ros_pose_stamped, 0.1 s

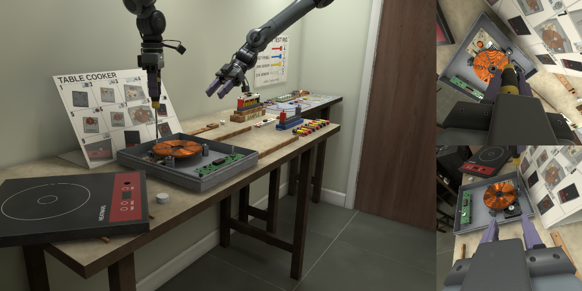R 518 37 991, 6 84 -55, 100 -7 0, 46. L 582 263 1014, -1 -1 -100, 58 -82 0, 31. Base. Camera -270 1019 1195, 59 -75 -30, -78 -62 2
right_pose: {position: {x: 0.5182, y: 0.0365, z: 0.9907}, orientation: {x: -0.643, y: -0.599, z: -0.348, w: 0.326}}
right_gripper: {position: 0.0462}
left_pose: {position: {x: 0.5817, y: 0.2635, z: 1.0138}, orientation: {x: 0.953, y: 0.302, z: -0.006, w: 0.004}}
left_gripper: {position: 0.0309}
base: {forward: 0.0000, left: 0.0000, turn_left: 0.000}

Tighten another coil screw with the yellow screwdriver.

right_pose: {position: {x: 0.5181, y: 0.0369, z: 0.9907}, orientation: {x: -0.642, y: -0.599, z: -0.349, w: 0.327}}
left_pose: {position: {x: 0.5819, y: 0.2637, z: 1.0118}, orientation: {x: 0.954, y: 0.299, z: -0.004, w: 0.004}}
left_gripper: {position: 0.0000}
